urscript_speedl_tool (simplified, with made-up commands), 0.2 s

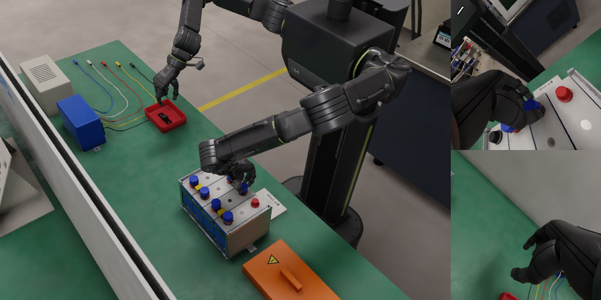R -186 839 1071, 0 100 0, -79 0 -61, 22, tips 12 15 105, 13 63 105, 5 36 62, -8 34 55, -18 33 50. L 50 903 764, 0 100 -1, -74 0 -68, 20, tips 21 -24 104, 20 -57 106, 3 -55 105, -8 -36 47, -18 -35 43. Base. Camera 1055, 0 71 71, 100 0 0

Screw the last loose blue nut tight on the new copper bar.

right: speedl(in_tool([-0.002, 0.000, 0.001, 0.00, 0.00, 0.00]), a=5)
right: rq_move(184)
right: set_thumb([0.000, 0.000, 0.000])
right: set_index([0.000, 0.000, 0.000])
right: set_middle([0.000, 0.000, 0.000])
right: set_ring([0.000, 0.000, 0.000])
right: set_little([0.000, 0.000, 0.000])
left: speedl(in_tool([0.002, 0.000, -0.006, 0.00, 0.00, 0.00]), a=5)
left: rq_move(184)
left: set_thumb([0.002, 0.013, 0.001])
left: set_index([0.001, -0.013, 0.002])
left: set_middle([0.002, -0.006, 0.000])
left: set_ring([0.000, 0.000, 0.000])
left: set_little([0.000, 0.000, 0.000])
set_base([0.000, 0.000, 0.00])
